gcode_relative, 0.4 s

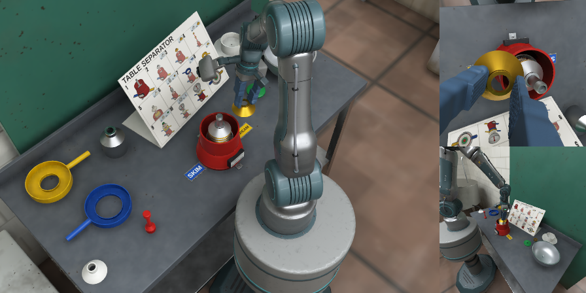R 317 -253 247, 4 21 -98, 60 77 19, 32. Base. Camera -122 645 1442, 28 -49 -82, -87 -49 0

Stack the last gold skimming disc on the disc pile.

G91 G1 X48.1 Y47.5 Z-6.0 A0.0 B0.0 C0.0 S28.2
